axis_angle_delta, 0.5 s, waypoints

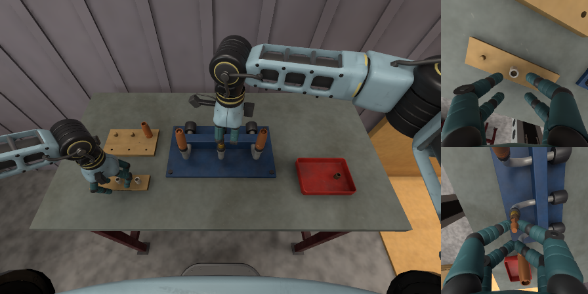R 453 -18 182, -1 -1 -100, 98 -17 0, 5, tips 19 -10 129, 19 11 130, -19 5 127, -19 -5 128. L 378 312 50, 0 0 -100, 39 -92 0, 34, tips 19 25 131, 19 -25 131, -19 -25 131, -19 25 131. Base. Head 0 57. Camera 124 2 633, 55 0 -84, 0 -100 0

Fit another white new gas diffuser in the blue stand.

right position: 2.0 0.7 0.1; rotation: 0.01 0.00 1.00 64.8; gripper: 0.0; thumb: 0.0 2.6 -1.6; index: 0.0 -4.1 -3.4; middle: 0.0 -3.3 -2.8; ring: 0.0 3.3 -2.7
left position: 0.0 0.0 0.0; gripper: 3.4; index: 0.0 0.0 0.0; middle: 0.0 0.0 0.0; ring: 0.0 0.0 0.0
base: 0.0 0.0 0.0
